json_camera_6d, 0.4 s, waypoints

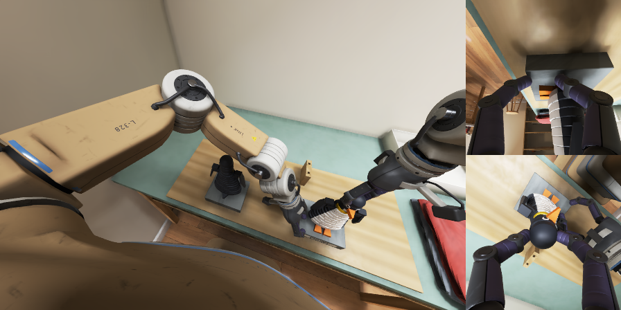R 297 104 369, 0 62 79, -98 17 -14, 29, tips 0 -23 145, 0 23 146. L 225 219 499, 50 67 55, 35 -74 58, 30, tips 0 24 146, 0 -23 146. Base. Head 20 52. Camera 1364, 0 -61 -79
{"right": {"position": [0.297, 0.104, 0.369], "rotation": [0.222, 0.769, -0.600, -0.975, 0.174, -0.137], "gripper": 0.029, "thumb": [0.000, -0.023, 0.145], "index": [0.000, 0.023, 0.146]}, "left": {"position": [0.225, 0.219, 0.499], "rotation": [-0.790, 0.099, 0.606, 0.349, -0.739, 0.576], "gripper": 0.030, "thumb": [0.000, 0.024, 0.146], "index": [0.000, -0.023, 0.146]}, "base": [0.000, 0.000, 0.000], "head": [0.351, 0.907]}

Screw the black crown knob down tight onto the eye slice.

{"right": {"position": [0.296, 0.102, 0.367], "rotation": [-0.088, 0.786, -0.612, -0.996, -0.067, 0.058], "gripper": 0.014, "thumb": [0.000, 0.008, 0.130], "index": [0.000, -0.022, 0.121]}, "left": {"position": [0.225, 0.219, 0.500], "rotation": [-0.790, 0.100, 0.605, 0.349, -0.739, 0.577], "gripper": 0.033, "thumb": [0.000, 0.027, 0.147], "index": [0.000, -0.023, 0.146]}, "base": [0.000, 0.000, 0.000], "head": [0.348, 0.907]}
